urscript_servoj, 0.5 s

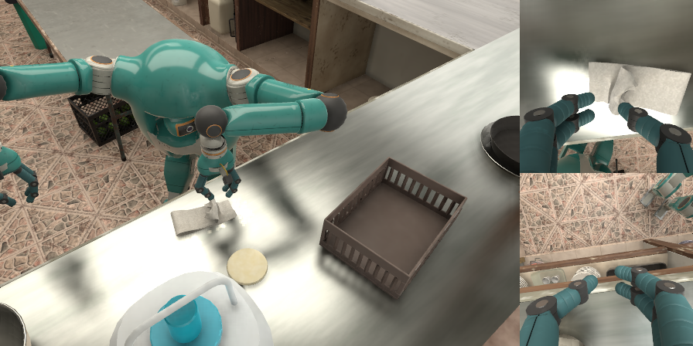R joints 129 63 -75 75 106 -106 -87, 573 -220 139, -1 0 -100, -64 77 0, 20, tips 0 -19 146, 12 18 146, -12 18 147. L joints 116 82 -65 119 -70 98 10, 426 221 70, 0 -1 -100, 56 -83 0, 28, tips 0 23 145, 12 -22 147, -12 -22 146. Torso joints 386. Camera 1063 427 816, -69 -11 -71, -15 99 0
servoj([2.2436, 1.1076, -1.3105, 1.3066, 1.8477, -1.8586, -1.5214]) # right
rq_move(214) # right
set_thumb([0.000, -0.019, 0.146]) # right
set_index([0.012, 0.018, 0.146]) # right
set_middle([-0.012, 0.018, 0.147]) # right
servoj([2.0218, 1.4346, -1.1342, 2.0746, -1.2134, 1.7069, 0.1694]) # left
rq_move(199) # left
set_thumb([0.000, 0.023, 0.145]) # left
set_index([0.012, -0.022, 0.147]) # left
set_middle([-0.012, -0.022, 0.146]) # left
set_torso([0.386])

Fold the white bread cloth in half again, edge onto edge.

servoj([2.2320, 1.0695, -1.2922, 1.2964, 1.8645, -1.8542, -1.5533]) # right
rq_move(236) # right
set_thumb([0.000, -0.013, 0.146]) # right
set_index([0.012, 0.013, 0.146]) # right
set_middle([-0.012, 0.012, 0.147]) # right
servoj([2.0268, 1.4262, -1.1366, 2.0624, -1.2125, 1.7112, 0.2199]) # left
rq_move(217) # left
set_thumb([0.000, 0.018, 0.145]) # left
set_index([0.012, -0.017, 0.147]) # left
set_middle([-0.012, -0.018, 0.146]) # left
